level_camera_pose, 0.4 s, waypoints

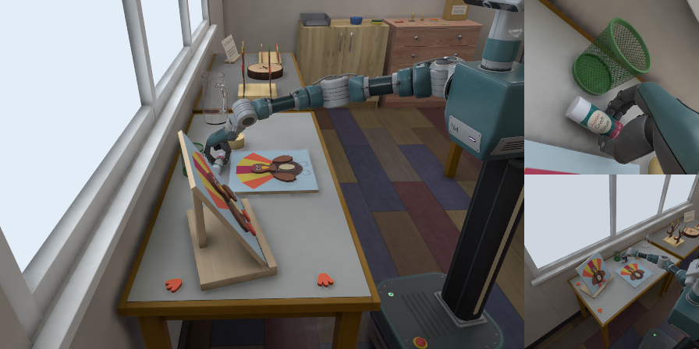R -162 664 1211, 3 99 14, -98 0 20, 27, tips 16 28 123, 23 69 125, 7 70 124, -10 42 57, -22 41 51. Base. Camera 685, -1 51 86, 100 1 0
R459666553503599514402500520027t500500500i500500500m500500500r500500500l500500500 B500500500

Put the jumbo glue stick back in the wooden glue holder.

R461657555503599512402501521012t502516495i499492498m500491497r499501499
